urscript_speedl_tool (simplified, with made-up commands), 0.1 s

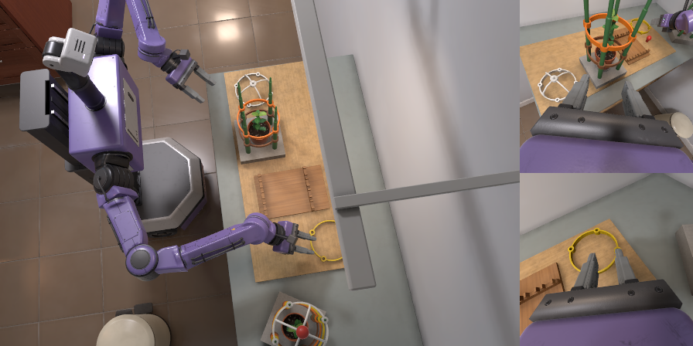R 132 1391 193, 81 56 -16, -20 0 -98, 33. L -198 1248 668, 71 58 -39, -48 0 -88, 60. Base. Camera 1477, -2 95 30, 100 2 0

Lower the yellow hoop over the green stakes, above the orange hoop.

right: speedl(in_tool([0.004, 0.037, 0.084, -0.05, 0.02, 0.03]), a=5)
right: rq_move(166)
left: speedl(in_tool([-0.003, 0.001, -0.003, 0.00, 0.00, 0.00]), a=5)
left: rq_move(92)
set_base([0.000, 0.000, 0.00])
